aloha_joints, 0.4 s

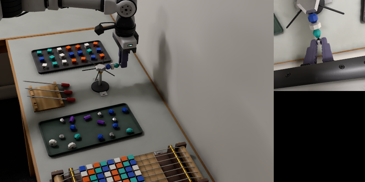R joints -37 91 92 68 89 89 159, 877 32 94, 0 0 -100, 17 98 0, 12. Torso joints 636. Base. Camera 279 -969 930, 43 64 -64, 86 -50 7
[-0.640, 1.589, 1.597, 1.182, 1.547, 1.551, 2.776, 0.11, 0.636, 0.000, 0.000, 0.000]

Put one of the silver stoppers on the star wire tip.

[-0.650, 1.590, 1.598, 1.201, 1.547, 1.551, 2.767, 0.25, 0.636, 0.000, 0.000, 0.000]
